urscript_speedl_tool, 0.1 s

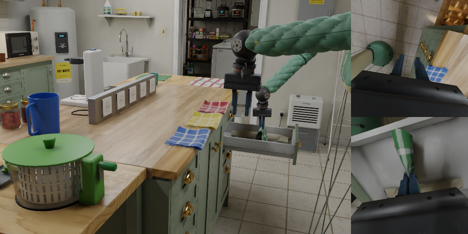R 554 659 2055, 6 100 -2, -95 6 31, 4. L 215 289 1064, 0 100 0, -94 0 34, 28. Base. Camera 1400, 1 28 96, 100 -2 0

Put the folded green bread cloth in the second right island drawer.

speedl(in_tool([0.006, 0.065, 0.029, 0.00, 0.00, 0.00]), a=5) # right
rq_move(255) # right
speedl(in_tool([0.000, 0.000, 0.000, 0.00, 0.00, 0.00]), a=5) # left
rq_move(189) # left
set_base([0.000, 0.000, 0.00])
